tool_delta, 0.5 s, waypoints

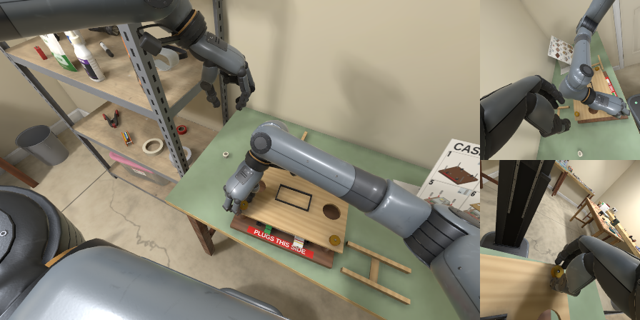R 9 563 267, 1 100 0, -77 1 -64, 29, tips 17 24 123, 26 70 125, 6 70 124, -13 41 66. L -26 296 381, 0 100 0, -100 0 0, 32, tips 17 -22 123, 26 -71 125, 6 -71 125, -13 -40 66. Base. Camera 1494, 0 80 60, 100 0 0

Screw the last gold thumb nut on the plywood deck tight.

R500500500500500500489t501507499i500493499m500494500r500500500 L500500500500500500499t500501500i500500500m500500500r500500500 B500500500
